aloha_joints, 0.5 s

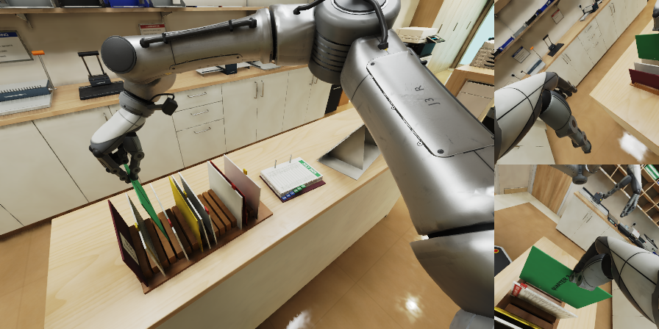R joints 112 31 -86 91 140 -52 -43, 539 152 281, 1 0 -100, -38 93 0, 0, tips 18 46 134, 18 57 136, 7 47 70, -11 45 62. L joints 0 84 45 129 91 -99 36, 429 500 378, 0 0 -100, -100 -1 0, 104, tips 9 10 133, 25 -112 135, 6 -113 135, -11 -113 131. Torso joints 735. Base. Head -14 38. Camera 139 -18 587, 76 -19 -62, -24 -97 0
[-0.003, 1.473, 0.792, 2.251, 1.596, -1.730, 0.622, 1.00, 0.009, 0.010, 0.133, 0.025, -0.112, 0.135, 0.006, -0.113, 0.135, -0.011, -0.113, 0.131, 1.961, 0.544, -1.509, 1.581, 2.436, -0.903, -0.759, 0.00, 0.018, 0.046, 0.134, 0.018, 0.057, 0.136, 0.007, 0.047, 0.070, -0.011, 0.045, 0.062, 0.735, 0.000, 0.000, 0.000, -0.243, 0.662]

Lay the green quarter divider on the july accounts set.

[-0.001, 1.477, 0.788, 2.252, 1.597, -1.728, 0.624, 1.00, 0.009, 0.010, 0.133, 0.025, -0.112, 0.135, 0.007, -0.113, 0.135, -0.011, -0.113, 0.131, 2.025, 0.692, -1.380, 1.574, 2.402, -1.190, -0.855, 0.00, 0.023, 0.085, 0.111, 0.027, 0.014, 0.109, 0.007, 0.048, 0.068, -0.011, 0.046, 0.061, 0.735, 0.000, 0.000, 0.000, -0.244, 0.662]
